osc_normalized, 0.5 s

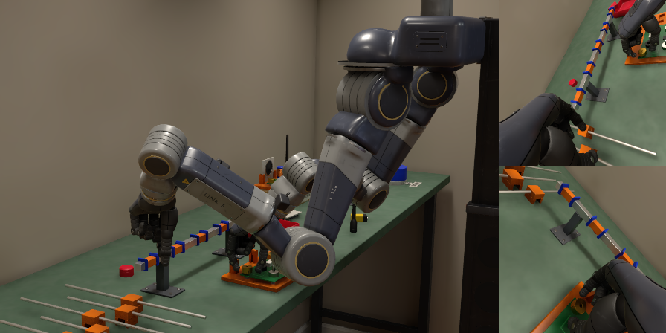R 376 131 39, 1 -1 -100, 96 29 1, 19, tips 15 23 125, 15 71 125, 6 43 74, -10 41 66, -22 39 59. L 403 400 138, 0 0 -100, -71 71 0, 18, tips 15 -24 125, 16 -70 126, 6 -43 74, -10 -40 67, -21 -39 60. Base. Camera -312 1389 533, 47 -86 -19, -88 -48 1

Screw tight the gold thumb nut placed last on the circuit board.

[-0.012, -0.174, 0.236, -0.002, 0.001, 0.204, 0.62, 0.000, 0.000, 0.000, 0.000, 0.000, 0.000, 0.000, 0.000, 0.000, 0.000, 0.000, 0.000, 0.000, 0.000, 0.000, -0.022, -0.226, -0.051, -0.003, 0.002, -0.020, 0.61, 0.000, 0.000, 0.000, 0.000, 0.000, 0.000, 0.000, 0.000, 0.000, 0.000, 0.000, 0.000, 0.000, 0.000, 0.000, 0.000, 0.000, 0.000]
